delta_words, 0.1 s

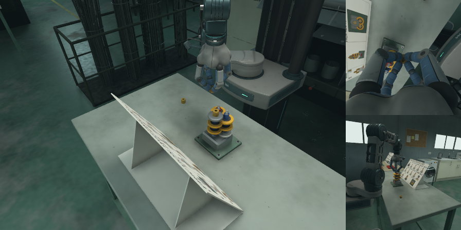R 111 458 681, 1 100 0, 97 -1 24, 14, tips 0 -16 156, 16 0 156, 0 16 156, -17 0 156. Base. Camera 1503, -4 65 76, 100 6 0

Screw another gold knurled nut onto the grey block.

R right 7 up 6 near 35 ccw 11 close 14t500516491i474500483m500476485r525500484 B500500500
